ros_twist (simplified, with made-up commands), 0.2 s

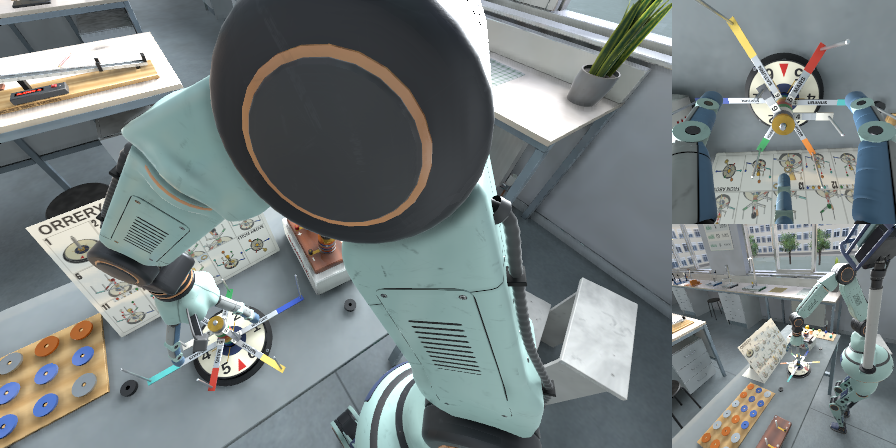R 334 259 1000, 0 -1 -100, 52 85 -1, 142, tips 0 -82 147, 71 41 147, -71 41 147. Base. Camera 35 168 1540, 52 -35 -78, -55 -84 0

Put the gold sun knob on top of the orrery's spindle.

twist: {linear: {x: 0.008, y: -0.033, z: 0.070}, angular: {x: 0.00, y: 0.00, z: 0.04}}
gripper: {position: 0.126}
thumb: {thumb_x: 0.000, thumb_y: 0.061, thumb_z: 0.001}
index: {index_x: -0.050, index_y: -0.031, index_z: 0.000}
middle: {middle_x: 0.049, middle_y: -0.029, middle_z: 0.000}
cmd_vel: {linear: {x: 0.000, y: 0.000}, angular: {z: 0.00}}
